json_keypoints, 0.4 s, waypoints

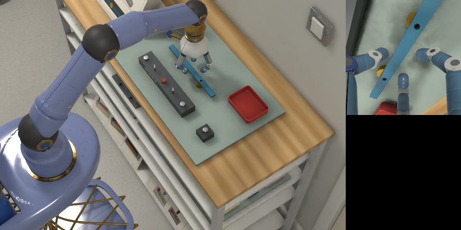R 596 -39 907, -1 -1 -100, 100 -10 -1, 45, tips 0 -33 147, 26 15 147, -25 15 146. Base. Camera -114 -894 2412, 31 42 -85, 79 -62 -3
{"arm": {"points": [596.5, -37.8, 1027.1, 563.2, -36.2, 907.3, 628.0, -42.7, 906.9], "thumb": [0.0, -33.0, 146.6], "index": [25.7, 14.7, 146.9], "middle": [-25.2, 14.5, 146.4]}, "base": [0.0, 0.0, 0.000]}

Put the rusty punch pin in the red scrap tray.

{"arm": {"points": [555.9, -32.6, 1079.2, 528.2, -31.5, 959.4, 581.7, -36.9, 959.1], "thumb": [0.0, -25.5, 146.6], "index": [20.6, 11.7, 146.9], "middle": [-21.2, 12.5, 146.4]}, "base": [0.1, -0.1, 0.000]}
